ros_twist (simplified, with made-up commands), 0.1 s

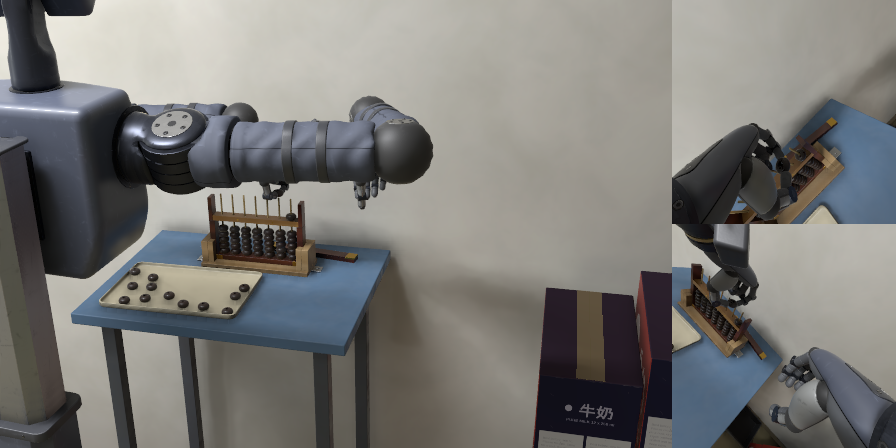R 497 -380 1077, 0 0 -100, 95 30 0, 33, tips 15 23 125, 21 71 125, 4 71 126, -12 72 122, -28 73 109. L 568 -171 1028, -1 1 -100, -99 15 1, 9, tips 18 -30 106, 18 -64 108, 7 -45 62, -10 -43 56, -22 -41 51. Camera -1049 -842 1707, 87 29 -39, 31 -95 -2

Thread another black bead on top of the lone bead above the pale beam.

right_twist: {linear: {x: 0.000, y: 0.000, z: 0.000}, angular: {x: 0.00, y: 0.00, z: 0.00}}
right_gripper: {position: 0.033}
right_thumb: {thumb_x: 0.000, thumb_y: 0.000, thumb_z: 0.000}
right_index: {index_x: 0.000, index_y: 0.000, index_z: 0.000}
right_middle: {middle_x: 0.000, middle_y: 0.000, middle_z: 0.000}
right_ring: {ring_x: 0.000, ring_y: 0.000, ring_z: 0.000}
right_little: {little_x: 0.000, little_y: 0.000, little_z: 0.000}
left_twist: {linear: {x: 0.079, y: -0.048, z: 0.008}, angular: {x: 0.00, y: -0.01, z: 0.08}}
left_gripper: {position: 0.000}
left_thumb: {thumb_x: 0.000, thumb_y: 0.000, thumb_z: 0.000}
left_index: {index_x: 0.000, index_y: 0.000, index_z: 0.000}
left_middle: {middle_x: 0.000, middle_y: 0.000, middle_z: 0.000}
left_ring: {ring_x: 0.000, ring_y: 0.000, ring_z: 0.000}
left_little: {little_x: 0.000, little_y: 0.000, little_z: 0.000}
